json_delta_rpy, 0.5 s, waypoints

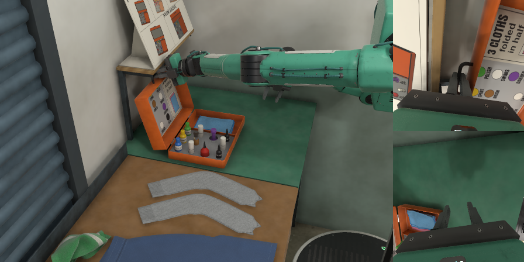R 479 -319 110, 27 -16 -95, -95 -22 -23, 43. L 898 -95 273, 95 -1 -31, -31 1 -95, 8. Base. Camera 251 1264 999, 28 -78 -55, -95 -32 -3

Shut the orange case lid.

{"left": {"position": {"x": -42.1, "y": 1.6, "z": 11.1}, "rotation": {"roll": -0.1, "pitch": 1.2, "yaw": 0.4}, "grip": 0.05}, "base": {"forward": 0.1, "left": 0.2, "turn_left": 0.0}}
